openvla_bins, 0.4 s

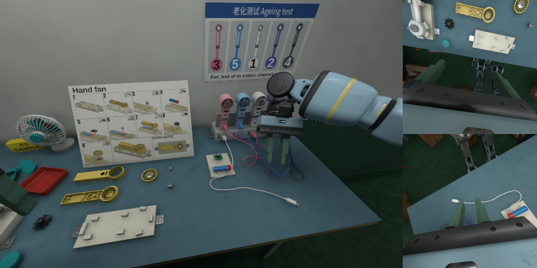R 214 73 431, -9 100 0, -99 -9 12, 25. L -321 109 215, 0 79 61, 99 -6 8, 110. Base. Camera 453, 0 -79 -61

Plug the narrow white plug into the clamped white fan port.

145 142 113 128 60 76 59 128 128 128 128 128 128 255 128 128 128
